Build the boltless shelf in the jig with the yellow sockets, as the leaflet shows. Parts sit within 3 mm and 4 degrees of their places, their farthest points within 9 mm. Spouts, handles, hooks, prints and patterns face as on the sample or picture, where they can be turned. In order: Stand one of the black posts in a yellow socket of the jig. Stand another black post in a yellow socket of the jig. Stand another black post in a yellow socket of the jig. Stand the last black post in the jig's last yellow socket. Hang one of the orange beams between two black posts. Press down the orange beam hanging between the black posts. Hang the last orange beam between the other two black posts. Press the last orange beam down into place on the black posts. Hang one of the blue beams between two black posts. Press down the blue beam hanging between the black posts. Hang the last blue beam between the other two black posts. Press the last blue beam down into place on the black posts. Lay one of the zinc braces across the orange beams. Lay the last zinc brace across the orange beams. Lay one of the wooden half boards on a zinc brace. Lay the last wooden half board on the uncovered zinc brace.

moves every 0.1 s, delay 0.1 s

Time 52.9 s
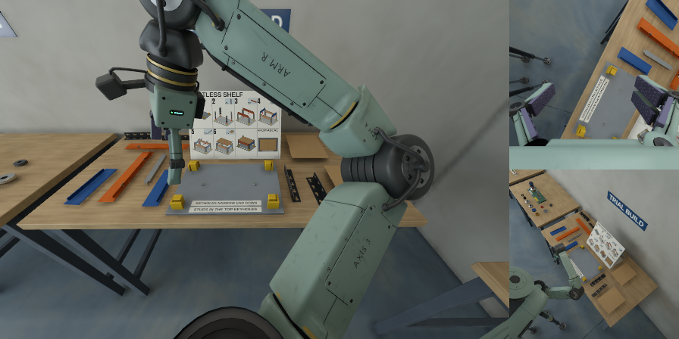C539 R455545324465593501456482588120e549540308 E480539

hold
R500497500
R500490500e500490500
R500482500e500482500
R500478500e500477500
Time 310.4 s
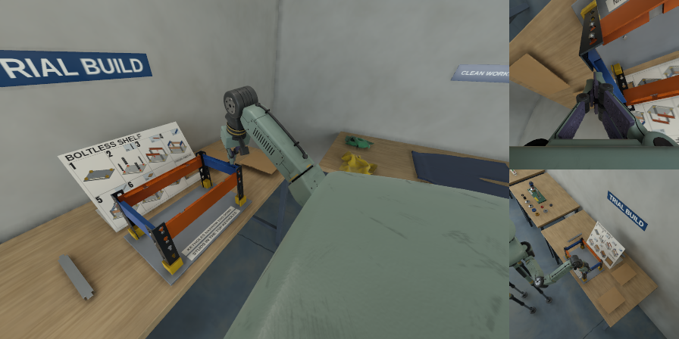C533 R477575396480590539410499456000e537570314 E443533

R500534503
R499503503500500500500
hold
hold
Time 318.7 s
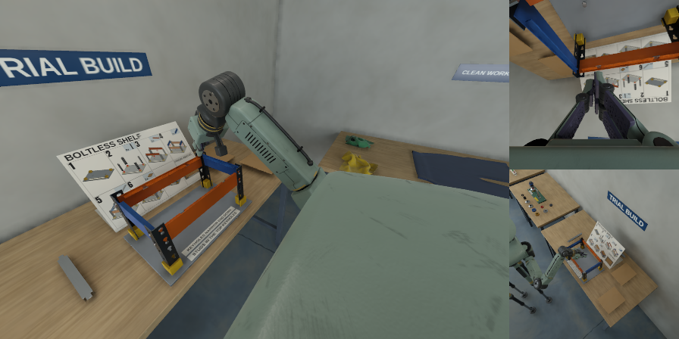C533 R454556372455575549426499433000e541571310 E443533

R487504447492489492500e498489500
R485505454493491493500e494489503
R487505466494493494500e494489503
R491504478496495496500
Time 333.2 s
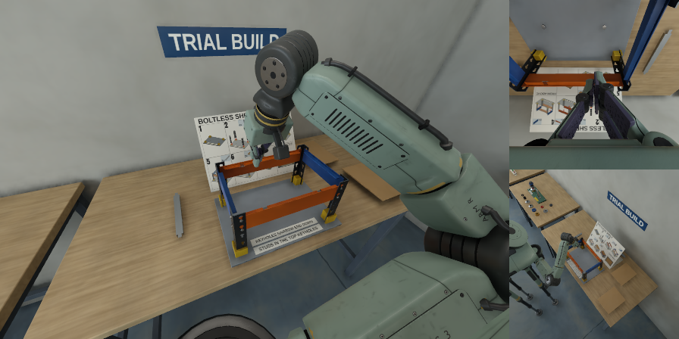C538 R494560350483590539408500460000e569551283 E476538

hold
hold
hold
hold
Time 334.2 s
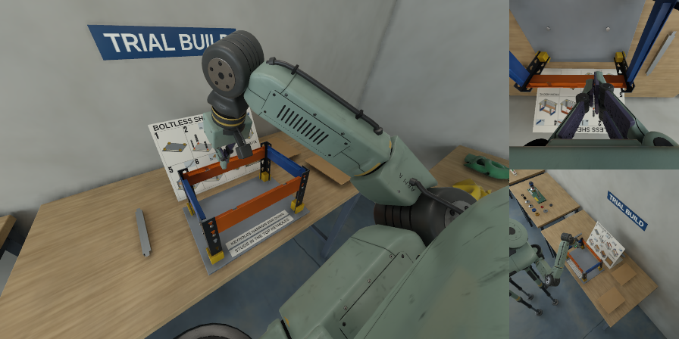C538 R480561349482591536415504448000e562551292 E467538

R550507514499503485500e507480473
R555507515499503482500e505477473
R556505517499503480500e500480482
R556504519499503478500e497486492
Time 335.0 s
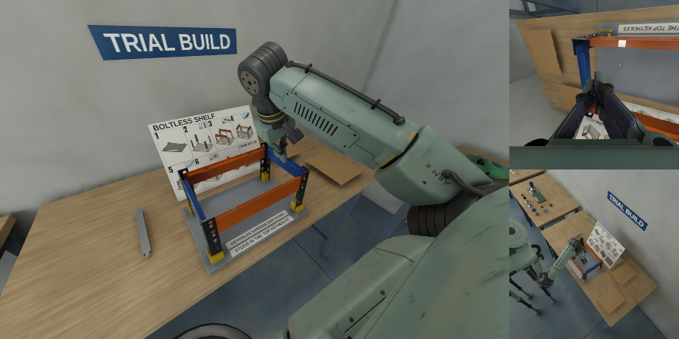C538 R521565362531590531422542453000e562542283 E467538

R517513509499502490500e499500503
R509516506e500501500
R503513503
R502510501
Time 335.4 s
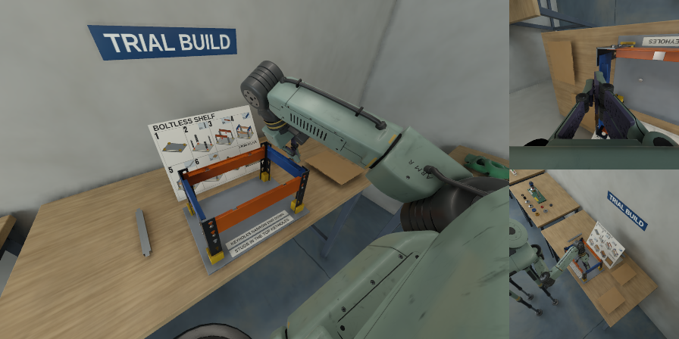C538 R530570366545585528428553455000e561542285 E467538

hold
R500502500
hold
hold
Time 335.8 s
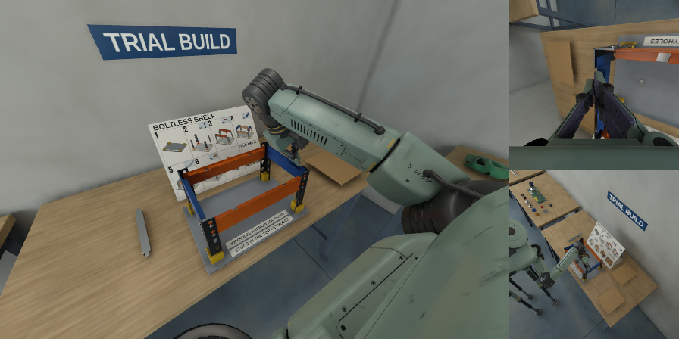C538 R530572366545585528428553455000e562543285 E467538

R501502502500499499500
R502505503
R503507503
R503507502
R504506502
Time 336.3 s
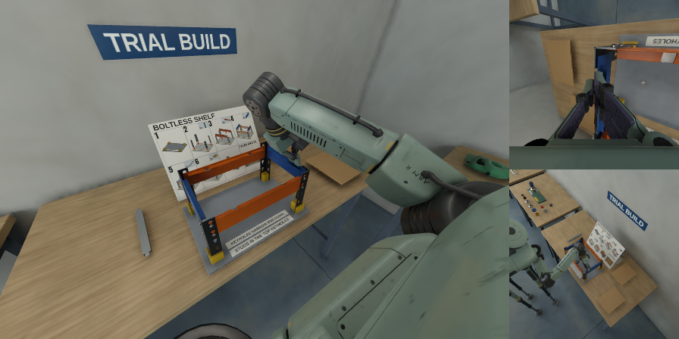C538 R531574367545585528429553454000e562544285 E467538

R505507502
R506510503
R507512503
R508515503
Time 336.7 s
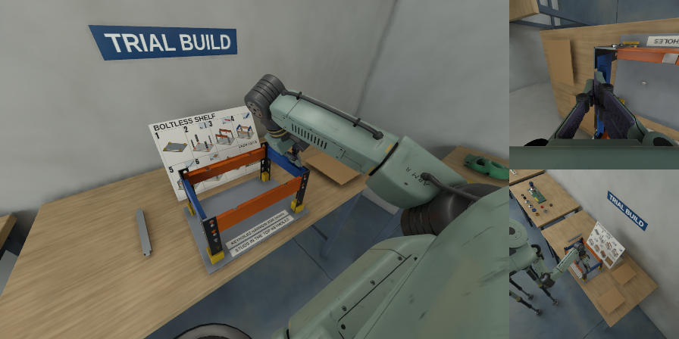C538 R532574367545584529429554454000e563545285 E467538

R508517503
R506515503
R506518503
R506518503
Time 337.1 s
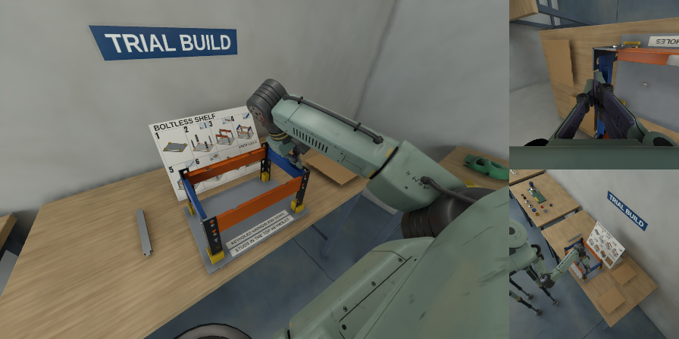C538 R533576368545584529429554455000e564546285 E467538

R506518503
hold
hold
R506518504e503504497
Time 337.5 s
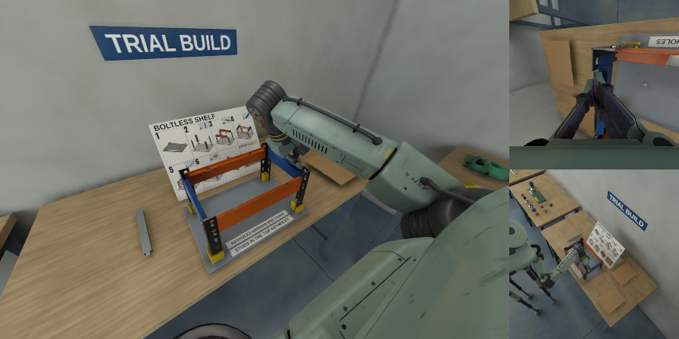C538 R532577368546584529429554455000e564546286 E467538

R505520503
R505521503
R505521504
R505521504
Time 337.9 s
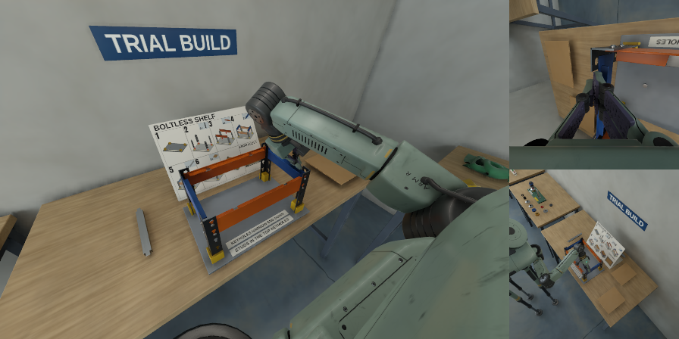C538 R532577368546584530429555455000e564546285 E467538

hold
hold
R505522504
R505523504
hold
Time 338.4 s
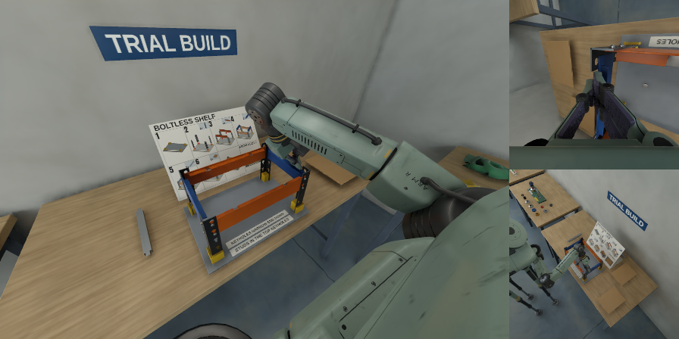C537 R532577368546584530430555455000e564546285 E467538

hold
R503517503
R501512503
R499504501
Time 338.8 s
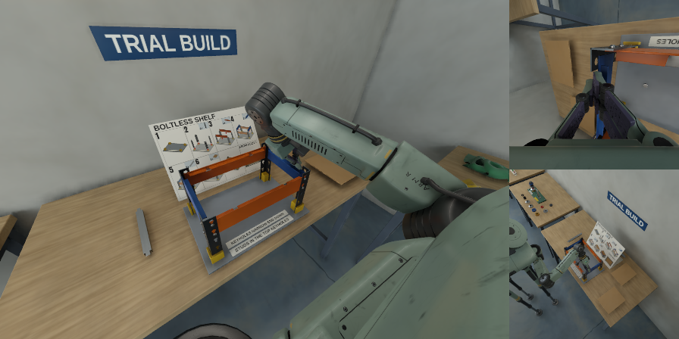C538 R532577367546584529429555455000e563546285 E467538

R496495500
R495491499
R495489499
R497492499
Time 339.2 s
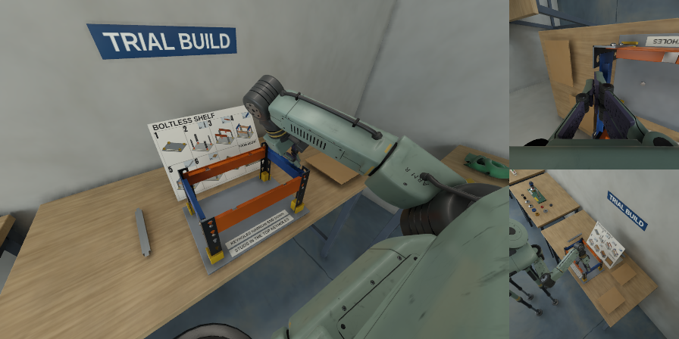C538 R531574367545585528429553454000e563545285 E467538

hold
hold
hold
R500495499500500500540
R498489499501499500540e498492497
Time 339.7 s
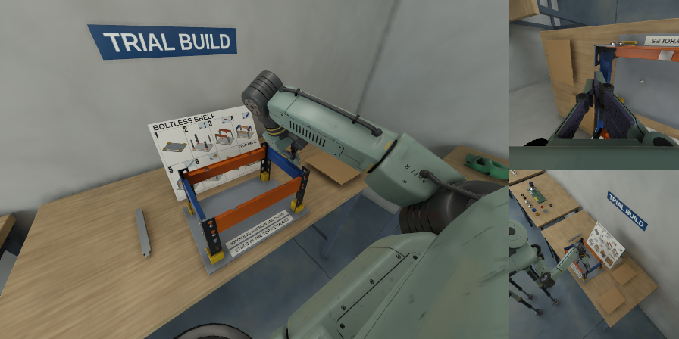C538 R530573367545585528429553454000e562544285 E467538

R495481500502498499540e497490498
R492478503504496498538e497496502
R487478510508491497500e499501503
R482481517513486495500
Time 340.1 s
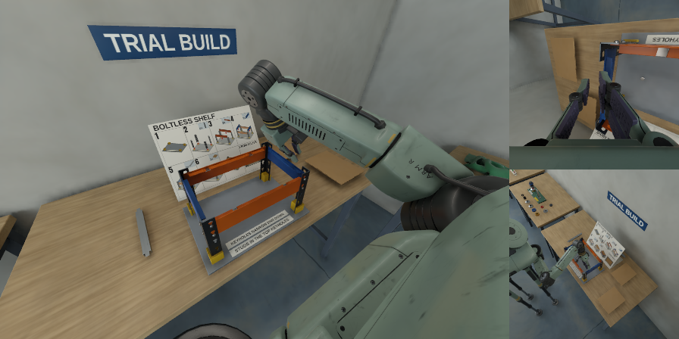C538 R528565367545582534432557453025e561541286 E467538

R477483521516482492500
R474485524518479490500
R471485524519477489500e506513500
R471485522519477489500
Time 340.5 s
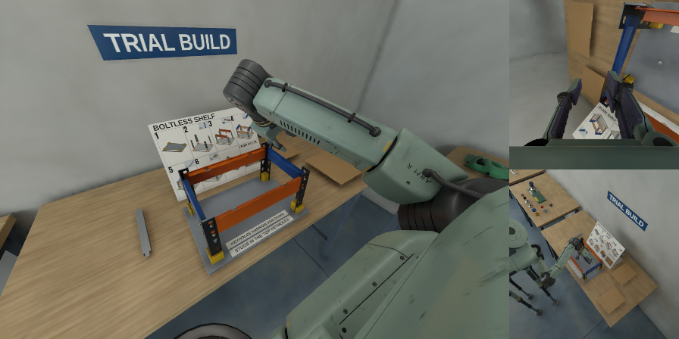C538 R519559375542569559449572452042e561543286 E467538

R469484519519477488500
R468483517518478487500
R466483514518478486500
R466483511517479485500
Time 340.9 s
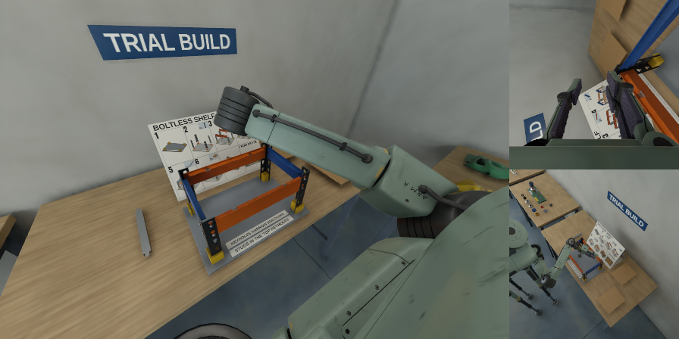C538 R505551384527540587481591464042e564549285 E467538

R465483508517479484500e505507495
R463484506518479484500e506508495
R463485503518479484500
R463486500517480483500
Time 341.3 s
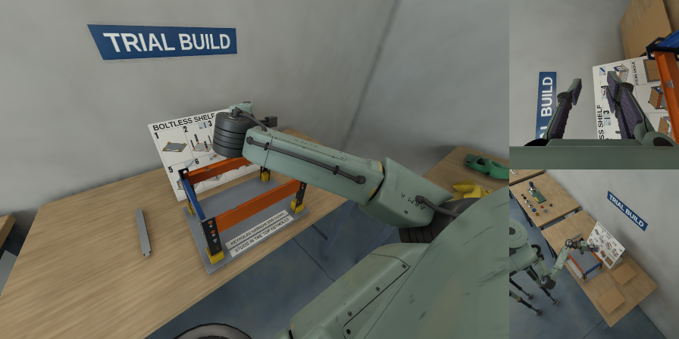C538 R490544388505513599511598486042e566552284 E467538

R462487497517480483500
R461488494518480483500
R462490491518481482500
R463492490518482482500e503512501
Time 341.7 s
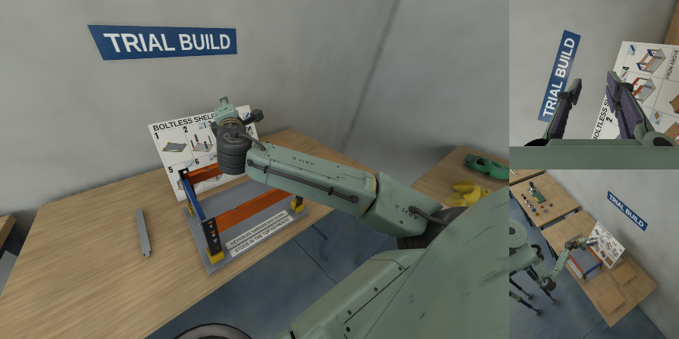C538 R474538386478491597535592516042e567557285 E467538

R462494487518482482500e502512502
R462496485519482482500e502515504
R464498483519483482500e501516505
R464499482519483481500e500516507
